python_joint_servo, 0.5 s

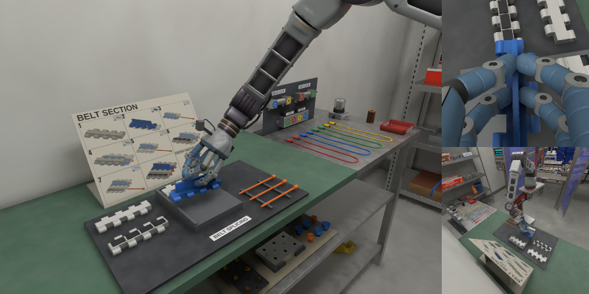R joints 66 58 85 72 44 -36, 597 -581 122, 71 2 -70, 3 -100 0, 0, tips 18 -5 146, 18 8 146, -18 9 147, -18 -9 147. Torso joints 584. Base. Camera 841 39 490, -44 -81 -39, -87 49 -3
arm.servo_j([1.155, 1.017, 1.475, 1.260, 0.764, -0.630])
arm.gripper.move(0.000)
arm.move_thumb(0.018, -0.005, 0.146)
arm.move_index(0.018, 0.008, 0.146)
arm.move_middle(-0.018, 0.009, 0.147)
arm.move_ring(-0.018, -0.009, 0.147)
torso.move(0.584)
base.move(0.000, 0.000, 0.000)

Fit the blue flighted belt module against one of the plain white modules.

arm.servo_j([1.236, 1.185, 1.121, 1.003, 0.981, -0.489])
arm.move_thumb(0.018, -0.003, 0.145)
arm.move_index(0.018, 0.004, 0.144)
arm.move_middle(-0.018, 0.004, 0.145)
arm.move_ring(-0.018, -0.003, 0.145)
